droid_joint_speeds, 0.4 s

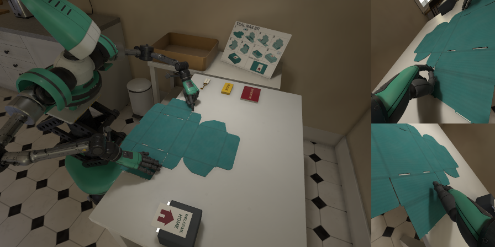R joints 40 84 -28 120 76 -53 9, 515 -304 745, -4 -3 -100, 90 43 -5, 28, tips 55 104 74, 26 141 100, 4 153 102, -17 145 98, -39 120 89. L joints 76 56 -57 95 83 -54 -17, 630 192 751, 8 -7 -99, -68 72 -11, 0, tips 33 -78 94, 29 -110 121, 5 -40 64, -10 -38 59, -22 -37 54. Torso joints 103. Base. Camera 845 -712 1476, -18 70 -69, 97 26 1

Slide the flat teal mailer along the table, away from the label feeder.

[0.16, -0.08, -0.16, 0.15, -0.19, -0.08, 0.26, 0.71, 0.000, 0.000, 0.000, 0.000, 0.003, -0.004, 0.002, -0.006, 0.007, 0.000, 0.000, 0.000, 0.000, 0.000, 0.000, -0.07, 0.14, 0.07, 0.01, 0.16, 0.01, -0.19, 1.00, 0.000, 0.000, 0.000, 0.000, 0.000, 0.000, 0.000, 0.000, 0.000, 0.000, 0.000, 0.000, 0.000, 0.000, 0.000, -0.002, 0.000, 0.000, 0.000]
